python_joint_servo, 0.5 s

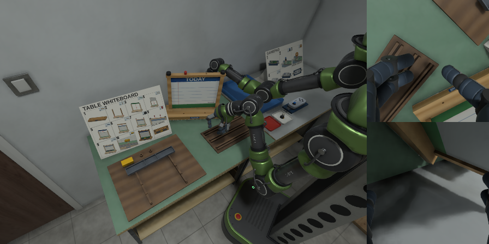R joints 6 41 61 16 -79 -85, 798 -153 112, 40 78 -48, -16 58 80, 126, tips 0 -75 146, 12 73 147, -12 74 147. L joints -27 5 141 -32 -98 -159, 462 116 194, 24 6 -97, 95 21 24, 34, tips 0 26 146, 12 -25 147, -12 -25 147. Torso joints 539. Base. Camera 233 686 874, 41 -55 -73, -80 -61 1
right.servo_j([0.105, 0.723, 1.056, 0.276, -1.378, -1.477])
right.gripper.move(0.126)
right.move_thumb(0.000, -0.075, 0.146)
right.move_index(0.012, 0.073, 0.147)
right.move_middle(-0.012, 0.074, 0.147)
left.servo_j([-0.472, 0.086, 2.467, -0.555, -1.712, -2.776])
left.gripper.move(0.034)
left.move_thumb(0.000, 0.026, 0.146)
left.move_index(0.012, -0.025, 0.147)
left.move_middle(-0.012, -0.025, 0.147)
torso.move(0.539)
base.move(0.000, 0.000, 0.000)

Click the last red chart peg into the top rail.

right.servo_j([0.095, 0.776, 0.904, 0.278, -1.280, -1.495])
right.move_thumb(0.000, -0.074, 0.146)
right.move_index(0.012, 0.074, 0.147)
left.move_thumb(0.000, 0.026, 0.145)
